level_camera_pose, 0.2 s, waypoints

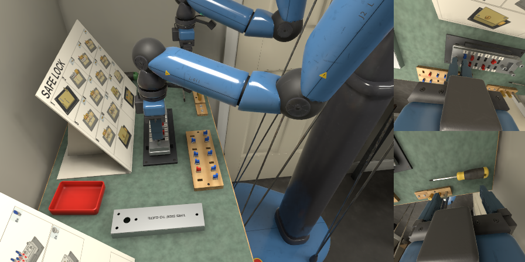R -30 462 901, 0 100 0, -13 0 99, 94. L -97 492 541, 0 100 0, -14 0 99, 12. Base. Camera 575, 1 67 74, 100 -2 0
R492615475500600500487500599094 L476623385500600500486500599012 B500500500

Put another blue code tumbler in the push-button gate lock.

R493615475500600500487500599094 L494628376500600500487500599020
